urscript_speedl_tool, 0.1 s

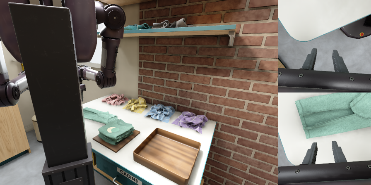R -436 390 978, 0 100 0, 85 0 -53, 34. L -607 390 842, 0 100 0, 47 0 -88, 37. Base. Camera 530, 0 32 95, 100 -1 0

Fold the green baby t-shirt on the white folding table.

speedl(in_tool([-0.001, 0.002, 0.100, 0.00, 0.00, 0.00]), a=5) # right
rq_move(176) # right
speedl(in_tool([0.001, 0.003, 0.100, 0.00, 0.00, 0.00]), a=5) # left
rq_move(170) # left
set_base([0.000, 0.000, 0.00])
